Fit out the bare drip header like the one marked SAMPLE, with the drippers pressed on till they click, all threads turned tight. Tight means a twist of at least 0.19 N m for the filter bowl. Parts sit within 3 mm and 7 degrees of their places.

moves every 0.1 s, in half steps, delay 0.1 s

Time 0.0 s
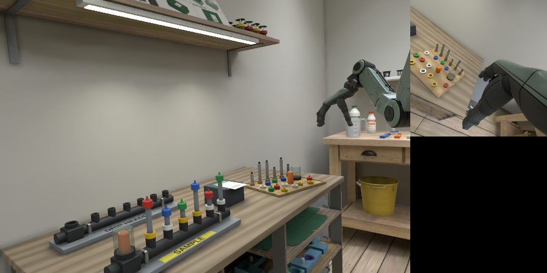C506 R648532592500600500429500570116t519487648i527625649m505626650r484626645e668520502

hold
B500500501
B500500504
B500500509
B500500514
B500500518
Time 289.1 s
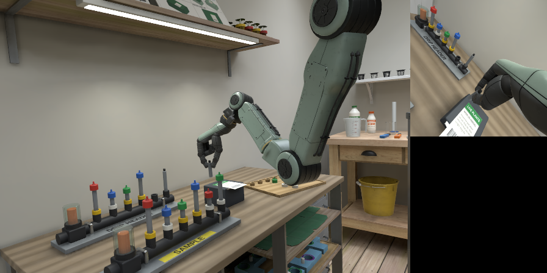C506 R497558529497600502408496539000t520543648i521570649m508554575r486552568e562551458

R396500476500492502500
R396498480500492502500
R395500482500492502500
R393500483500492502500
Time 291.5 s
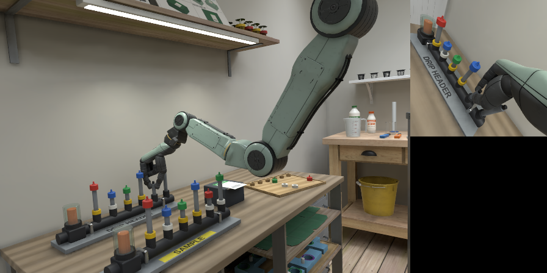C506 R447573519495600501403495525000t520543648i521570649m508554575r486552568e540543459

hold
Rt502510497i502490497
R500504500t500503499i500497499
R500508500t500499500i500501500
hold
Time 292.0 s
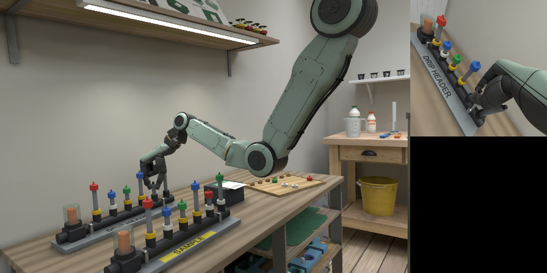C506 R447573519495600501403495525001t520542648i521571650m508554575r486552568e540543459

Rt500499500i500501500
hold
R500494500t500497500i499503500
R500470500t500491500i499508500m500500502r500498504
R506442503t500490500i499508500m500499508r500499506
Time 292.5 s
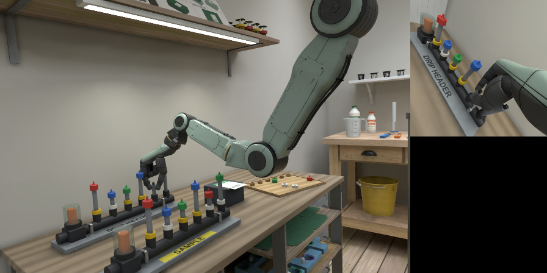C506 R447573519495600501403495525004t519540648i521573650m508554575r486552568e540543459

R525424509m500499506r500499506
R546420518498498500500m500499509r500499506
R569434528t500499501i500501500r500498505
R588452537496498500500m499500506r500498504
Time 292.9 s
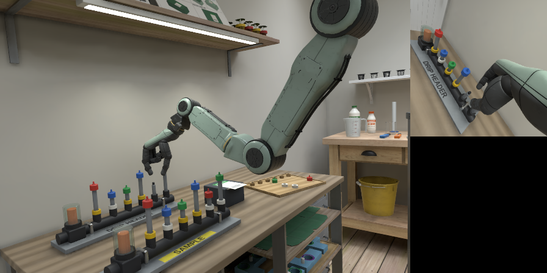C506 R452558521494600502403494525017t519531648i520581650m508552583r486550575e540541463

R596466537496496500500
R598474540
R600478540498496498500r500500501
R600480540496494498500
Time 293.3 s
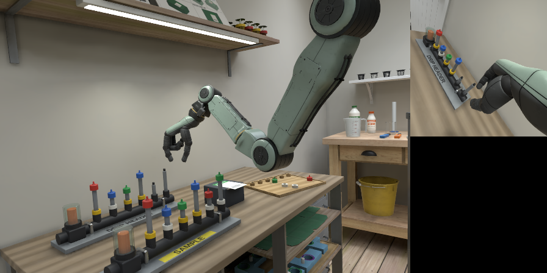C506 R472549529494600500403494523018t519530649i520582650m508552589r486548579e547542468

R600488540
R600498540496496498500
R600510540496496498500
R598518540498496498500
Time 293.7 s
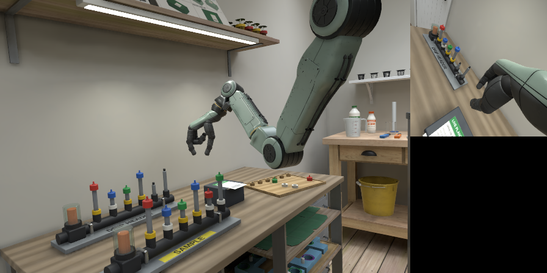C506 R495547537494600498402495520018t519530649i520582650m508552589r486548580e557541474

R598528540498496498500
R596534539498496500500
R594536537498496500500
R594536537498496498500
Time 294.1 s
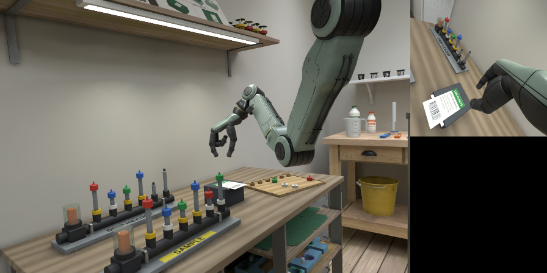C506 R516552546494600496402495517018t519530649i520582650m508552589r486548580e567542477

R594536537498496498500
R592536537
R592534537498498498500
R594534537498496498500
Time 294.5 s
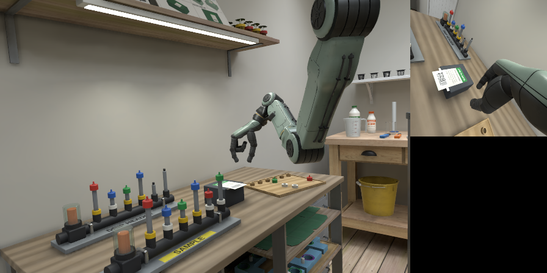C506 R537561555495600495401495514018t519530649i520582650m508552589r486548580e576540480

R594536537
R592536537500496498500
R593534535498496498500
R592536537498496500500
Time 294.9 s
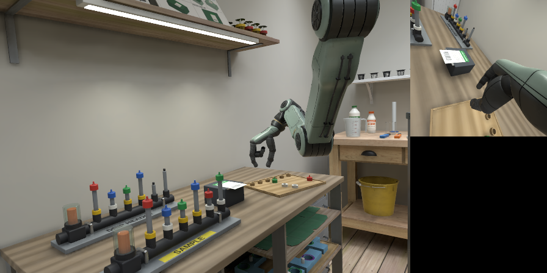C506 R558569563495600493401496511018t519530649i520582650m508552589r486548580e585536486

R589540535
R579544531500498498500
R554550522
R529550511
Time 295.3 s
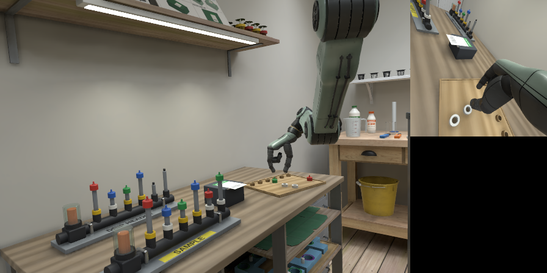C506 R578578571495599491400495509018t519530649i520582650m508552589r486548580e595527494

R510532503
hold
R500500500
hold
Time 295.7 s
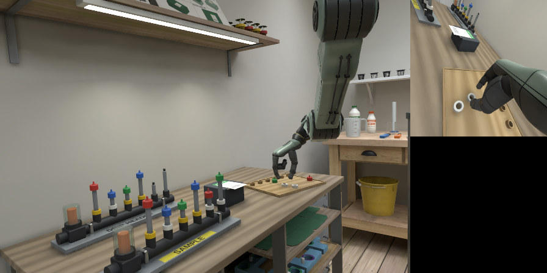C506 R582585572495600491400496508018t519530649i520582650m508552589r486548580e597525496

hold
R498516500
R498532498
R498532498
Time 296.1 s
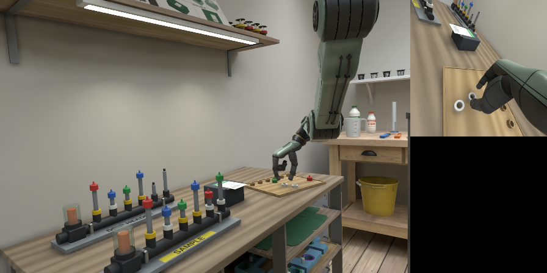C506 R582588572496600492400496508018t519530649i520582650m508552589r486548580e597525496

R500524500
R500514500
hold
hold
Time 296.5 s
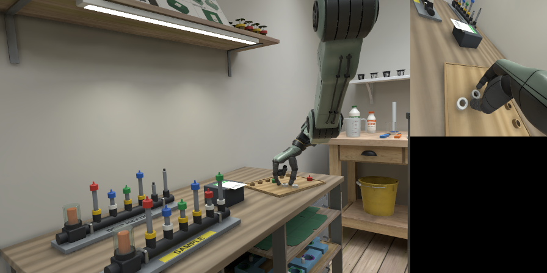C506 R582592572496600492400496508018t519530649i520582650m508552589r486548580e597524496

hold
R500500500t500504500i500498500
R500502500t500506500i500496500
Rt500506500
Rt500505500i500496500
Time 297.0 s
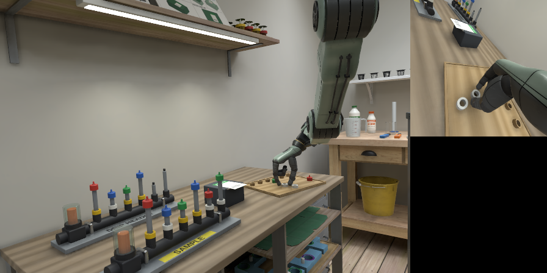C506 R582592572496600492400496508013t519535649i521580650m508552589r486548580e597524496

Rt500505500i500496500
Rt500501500i500499500
Rt500504499i500496499r500500499
R500496500t501508497i501492498m500500497r500500496
R498474500t501510497i501490497m501500496
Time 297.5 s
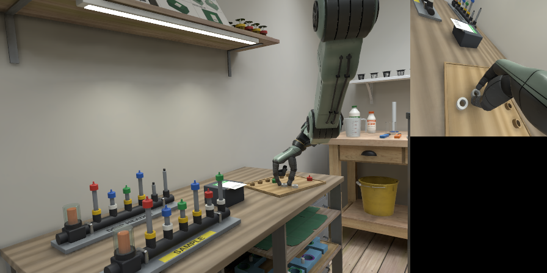C506 R582592572496600492400496508009t519538649i520578650m508552589r486548579e597524496

R490448497500498500500r500500496
R469436486t501510497i502490497m500500496r500500497
R448434478m500500496r500500497
R429442472498498500500m500500496r500501497
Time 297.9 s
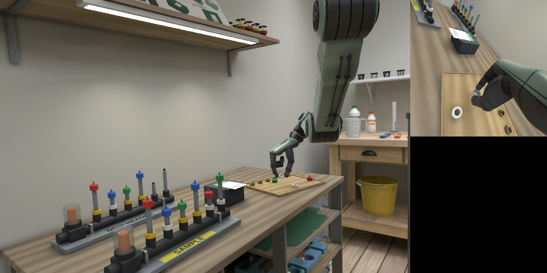C506 R577581570496600492400497508008t519539648i521577650m508552583r486548574e595527494

R415450468498496500500i501490498m500500496r500501497
R407458465498496500500
R406462463498496502500t501509498m500500496r500501497
R406462463500496502500
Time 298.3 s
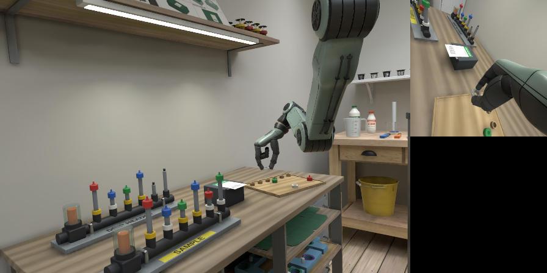C506 R559570563497600492400497505007t520539648i521578650m508552579r486549571e586534489

R407460465500496502500
R410462463498496502500m500502499r500502498
R407462465498496502500
R407462465
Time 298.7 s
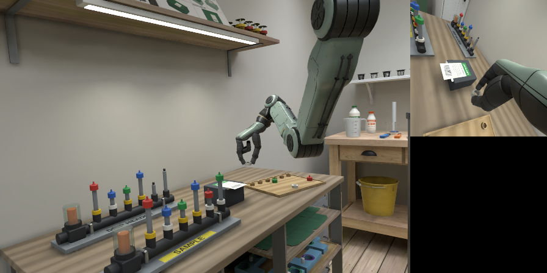C506 R538561555497600492400497502008t519539648i521577650m508554576r486551568e577537485

R408462463500496500500
R410462463
R409460465500496502500
R407462465
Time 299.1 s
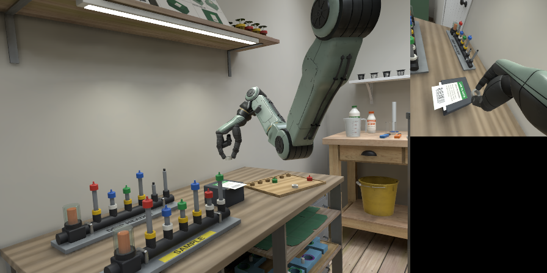C506 R518553547498600492400498500009t519539648i521577650m508554576r486552567e567537483

R408466463498496502500
R406474463
R404482463500496502500
R402494462
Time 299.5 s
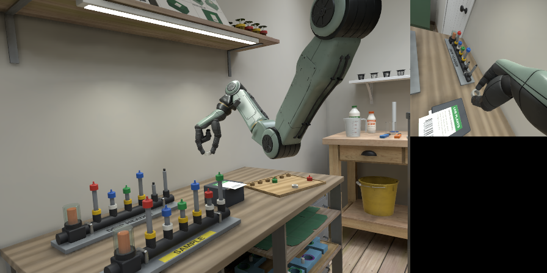C506 R496546539497600491400497497009t519539648i521577650m508554576r486552567e557536482

R402504462500496500500
R404514463
R406522463500498502500
R406524463502496502500
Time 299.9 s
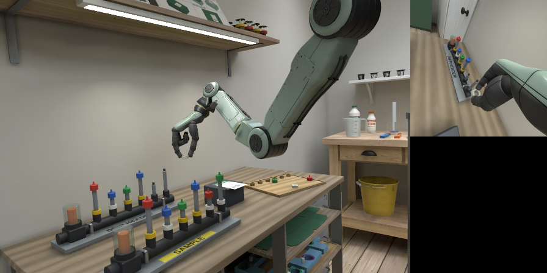C506 R475548530498600491400498494009t519539648i521577650m508554576r486552567e546534479

R406526463502496502500
R406532463
R411538465500498502500
R434544476
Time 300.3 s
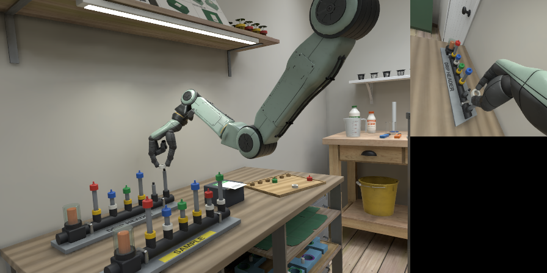C506 R453554522498600491400497492009t519539648i521577650m508554576r486552567e536533475

R465550488502498502500
R489536495
R498514500
hold
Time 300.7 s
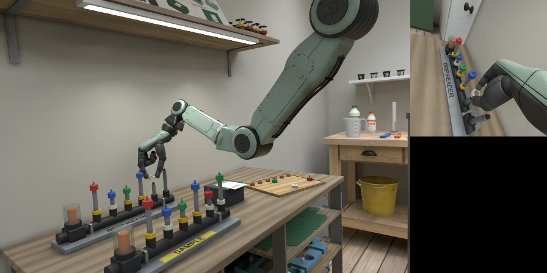C506 R446562519498600491401497490009t519539648i521577650m508554576r486552567e533532472

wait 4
R502500500
hold
hold
R504504500
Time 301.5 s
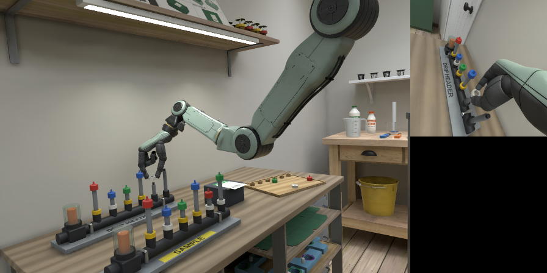C506 R446563519497600491401497490009t519539648i521577650m508554576r486552567e533533472

R506512501
R504516500
R502518500
R500524500
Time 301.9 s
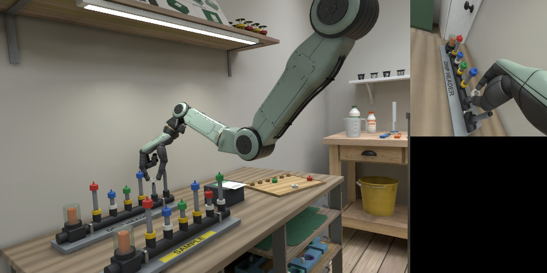C506 R447565519497600491401496490009t519539648i521577650m508554576r486552567e534533472

R500530500
R500538500
R498544500
R498536500
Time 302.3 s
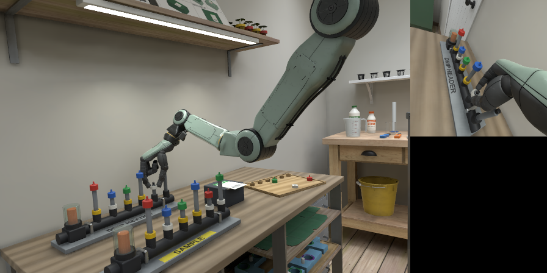C506 R447573519498600491401497490009t519539648i521577650m508554576r486552567e535534471

R500520500
R500508500
hold
hold
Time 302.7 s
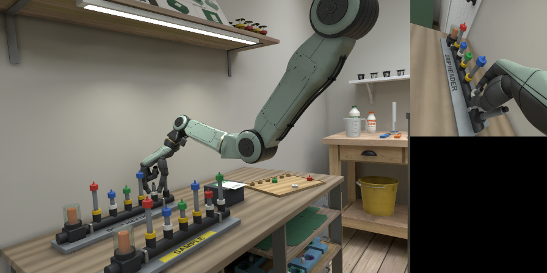C506 R447577519497600491401496490009t519538649i521577650m508554576r486552567e535535470

R500500500500498500500t501507498i501492498
Rt500502499i500497499
Rt500499500i500501500
R500498500500502500500
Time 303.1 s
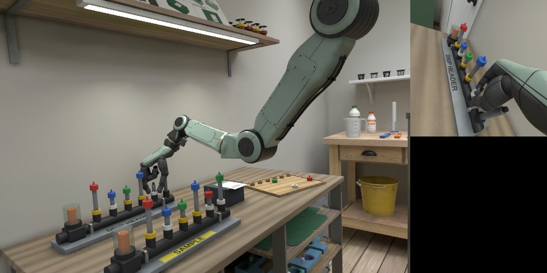C506 R447577519497600491401496489010t519537648i521578650m508554576r486552567e535535470

Ri500501500
R500496500t500499500i500501500
R500474500t500497500i499503500
R502446500t500494500i499504500m500499504r500498504
